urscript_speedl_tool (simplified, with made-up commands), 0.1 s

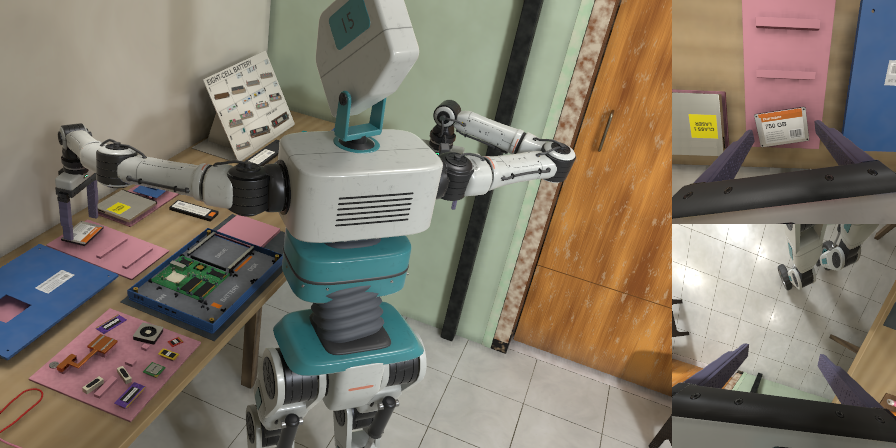R 372 919 1726, 0 100 0, -97 0 23, 128. L -571 1048 1620, 0 100 0, -24 0 -97, 112. Base. Camera 1094, 6 51 86, 99 -12 0

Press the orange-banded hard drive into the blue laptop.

right: speedl(in_tool([0.000, 0.000, 0.000, 0.00, 0.00, 0.00]), a=5)
right: rq_move(0)
left: speedl(in_tool([0.002, -0.007, 0.006, 0.00, 0.00, 0.00]), a=5)
left: rq_move(31)
set_base([0.000, 0.000, 0.00])
